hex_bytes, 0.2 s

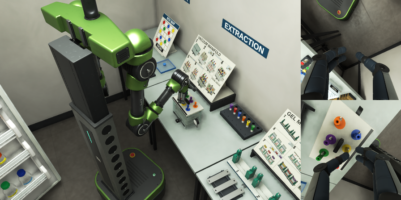R 123 1152 1132, -1 100 -6, -43 -6 -90, 14, tips 0 -12 142, 12 19 146, -12 19 146. L -497 1203 1507, 13 99 -4, -95 14 27, 22, tips 0 20 146, 12 -19 146, -12 -18 146. Base. Camera 2148, -5 71 70, 100 7 0

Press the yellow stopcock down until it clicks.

800821789800800800B9B8007D38178008008008008008008048017FE800800800D2C800800800800800800800800800800800800
